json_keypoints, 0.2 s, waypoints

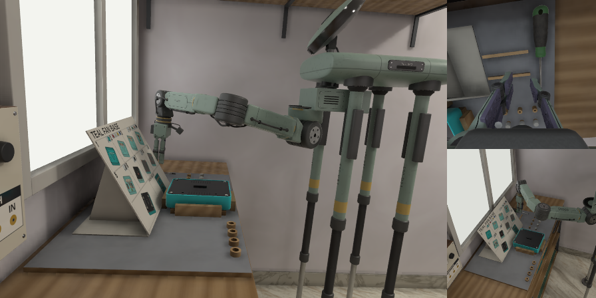R 795 -83 859, 8 0 -100, -12 -99 -1, 33. Base. Camera 600 1152 1144, -6 -98 -19, -100 5 6
{"arm": {"points": [785.9, -82.9, 978.5, 798.3, -56.5, 859.0, 791.7, -109.6, 858.6]}, "base": [0.0, 0.0, 0.000]}

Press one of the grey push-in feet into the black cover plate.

{"arm": {"points": [699.2, -22.8, 978.4, 707.6, 3.7, 858.6, 697.6, -48.8, 858.2]}, "base": [-0.1, -0.5, 0.000]}
